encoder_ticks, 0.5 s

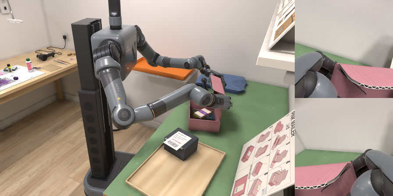R joints 22 41 -29 108 54 -41 60, 625 -77 171, 3 80 -60, 100 -4 0, 21, tips 16 28 123, 25 64 125, 6 66 124, -13 40 65. L joints 18 40 -28 112 42 -42 69, 617 83 171, 11 -79 -60, -99 -13 -1, 24, tips 16 -26 122, 25 -67 124, 6 -67 124, -13 -40 65. Torso joints 677. Base. Camera 461 -1123 741, -18 86 -49, 98 21 1
2299,2520,1722,3275,2657,1576,2732,21,16,28,123,25,64,125,6,66,124,-13,40,65,2251,2502,1732,3318,2524,1565,2829,24,16,-26,122,25,-67,124,6,-67,124,-13,-40,65,677,0,0,2048

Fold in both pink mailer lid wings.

2311,2506,1715,3264,2645,1574,2738,1,17,41,120,25,54,122,6,58,122,-13,41,62,2263,2489,1726,3304,2516,1564,2832,15,17,-32,122,25,-63,124,6,-63,123,-13,-40,64,677,0,0,2048
